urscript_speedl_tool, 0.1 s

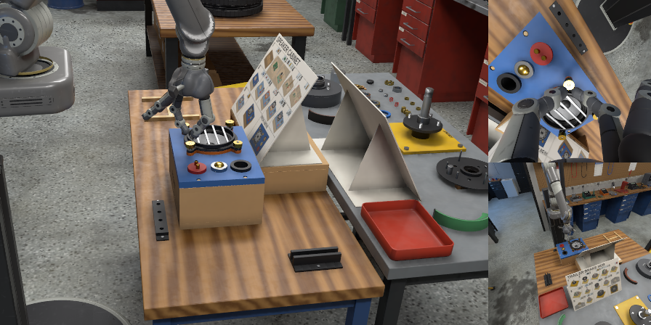R -112 673 1448, -4 100 2, -87 -4 50, 7, tips 0 -16 176, 30 123 158, 0 14 178, -30 125 157. Base. Camera 1694, 2 47 88, 100 -5 0

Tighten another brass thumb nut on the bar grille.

speedl(in_tool([-0.006, -0.007, 0.090, -0.01, -0.05, 0.18]), a=5)
rq_move(243)
set_thumb([0.000, 0.000, 0.000])
set_index([0.000, 0.000, 0.000])
set_middle([0.000, 0.000, 0.000])
set_ring([0.000, 0.000, 0.000])
set_base([0.000, 0.000, 0.00])
